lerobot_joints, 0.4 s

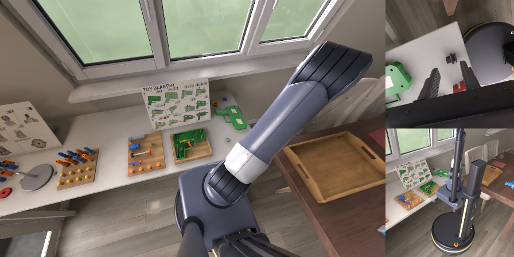R joints 57 43 106 1 30 36, 262 -313 823, 1 0 -100, -100 7 -1, 40. Torso joints 507. Base. Head -13 58. Camera 7 137 1519, 52 -12 -85, -23 -97 0
{"j1.pos": 57.4, "j2.pos": 42.6, "j3.pos": 106.5, "j4.pos": 0.8, "j5.pos": 30.5, "j6.pos": 35.7, "grip.pos": 36, "t1.pos": 507.5, "forward.pos": 0.0, "left.pos": 0.0, "turn_left.pos": 0.0, "pan.pos": -13.1, "tilt.pos": 58.0}

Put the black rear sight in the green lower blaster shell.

{"j1.pos": 59.3, "j2.pos": 49.9, "j3.pos": 103.1, "j4.pos": -0.4, "j5.pos": 26.6, "j6.pos": 35.2, "grip.pos": 36, "t1.pos": 507.5, "forward.pos": 0.0, "left.pos": -0.1, "turn_left.pos": 0.0, "pan.pos": -13.1, "tilt.pos": 57.9}
